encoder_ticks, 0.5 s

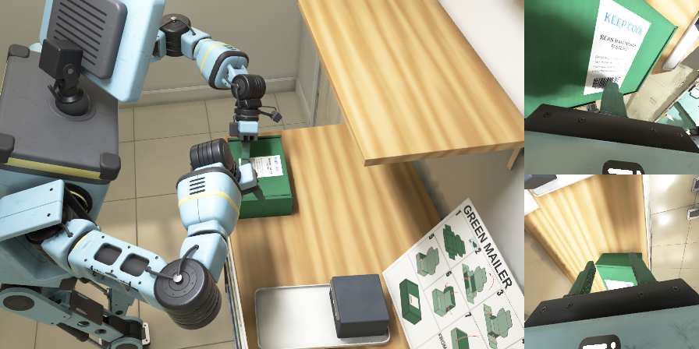R joints 128 46 -90 127 -97 83 -5, 456 -150 172, 38 11 -92, -93 8 -37, 60. L joints 112 38 -91 99 -65 62 -129, 481 57 88, -15 -58 -80, 1 -81 58, 0. Torso joints 428. Base. Camera 325 -985 1188, 13 67 -73, 98 -18 1
3510,2572,1027,3492,945,2988,1995,60,3321,2477,1011,3174,1310,2756,585,0,428,0,0,2048

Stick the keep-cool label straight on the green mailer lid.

3511,2572,1027,3493,946,2989,1995,60,3350,2488,1035,3176,1334,2798,597,0,427,0,0,2048
